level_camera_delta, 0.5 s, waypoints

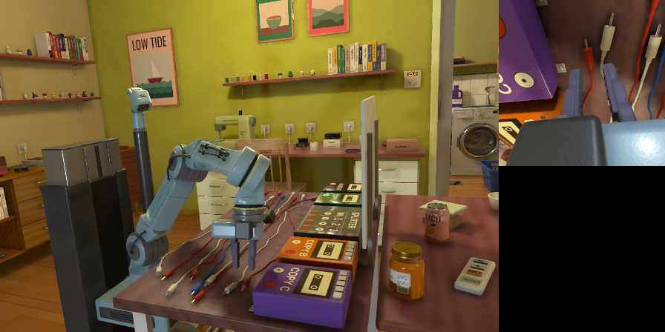R -23 340 710, -6 99 -16, -95 -1 30, 23. Base. Camera 392, -1 19 98, 100 7 0

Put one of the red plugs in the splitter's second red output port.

R500505500
